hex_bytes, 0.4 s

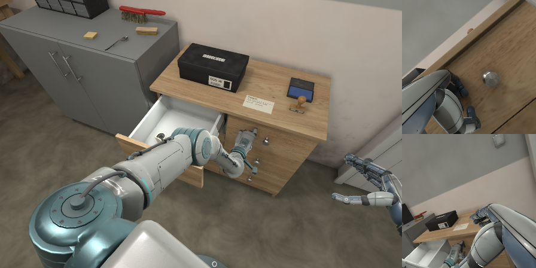R 355 467 223, -74 40 54, 50 -21 84, 93, tips 15 -10 122, 21 103 119, 4 105 123, -13 105 119, -28 101 98. L 236 773 563, 34 69 63, -34 72 -60, 7, tips 17 -29 104, 18 -66 105, 7 -36 87, -9 -32 78, -18 -32 70. Camera 817, 0 80 60, 100 0 0

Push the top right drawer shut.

8008008008008008000008008008008008008008008008008008008008008008007F27B58487FD7FE7F8EAF800800800800800800800800800800800800800800800
